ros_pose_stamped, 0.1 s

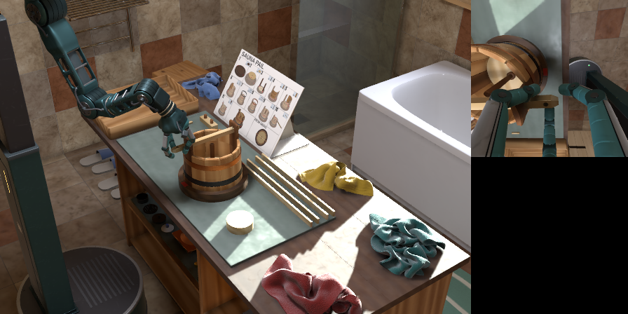R 312 -385 1045, 5 4 -100, -81 59 -2, 37, tips 0 -26 152, 23 13 152, -24 14 152. Base. Camera -473 -1922 2184, 46 69 -56, 83 -56 -1
pose: {position: {x: 0.3119, y: -0.3852, z: 1.0446}, orientation: {x: -0.455, y: 0.890, z: 0.003, w: 0.033}}
gripper: {position: 0.0369}
thumb: {thumb_x: 0.0000, thumb_y: -0.0265, thumb_z: 0.1522}
index: {index_x: 0.0228, index_y: 0.0132, index_z: 0.1521}
middle: {middle_x: -0.0238, middle_y: 0.0137, middle_z: 0.1520}
base: {forward: 0.0000, left: 0.0000, turn_left: 0.000}

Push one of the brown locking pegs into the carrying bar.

pose: {position: {x: 0.2916, y: -0.3850, z: 1.0455}, orientation: {x: -0.455, y: 0.890, z: 0.003, w: 0.033}}
gripper: {position: 0.0373}
thumb: {thumb_x: 0.0000, thumb_y: -0.0267, thumb_z: 0.1524}
index: {index_x: 0.0227, index_y: 0.0131, index_z: 0.1519}
middle: {middle_x: -0.0236, middle_y: 0.0131, middle_z: 0.1518}
base: {forward: 0.0002, left: 0.0000, turn_left: 0.000}
